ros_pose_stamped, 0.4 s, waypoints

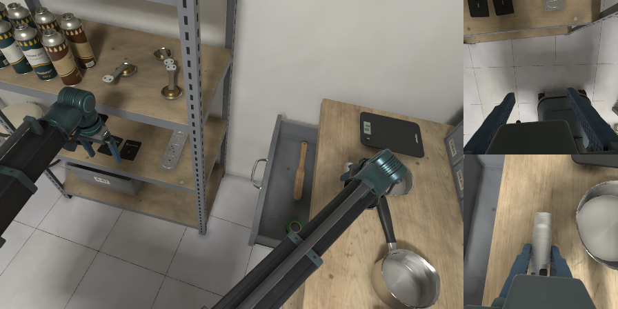R 772 -591 906, 43 0 -90, 0 -100 0, 29. L 651 169 883, 0 0 -100, 0 -100 0, 80. Camera 223 -311 1653, 58 10 -81, 25 -97 6
right_pose: {position: {x: 0.7722, y: -0.5913, z: 0.9055}, orientation: {x: -0.976, y: 0.000, z: -0.218, w: 0.000}}
right_gripper: {position: 0.0291}
left_pose: {position: {x: 0.6515, y: 0.1689, z: 0.8835}, orientation: {x: -1.000, y: 0.000, z: 0.001, w: 0.001}}
left_gripper: {position: 0.0800}

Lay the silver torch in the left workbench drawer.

right_pose: {position: {x: 0.7810, y: -0.4360, z: 0.9053}, orientation: {x: -0.976, y: 0.000, z: -0.217, w: 0.000}}
right_gripper: {position: 0.0000}
left_pose: {position: {x: 0.6515, y: 0.1691, z: 0.8831}, orientation: {x: -1.000, y: 0.000, z: 0.001, w: 0.000}}
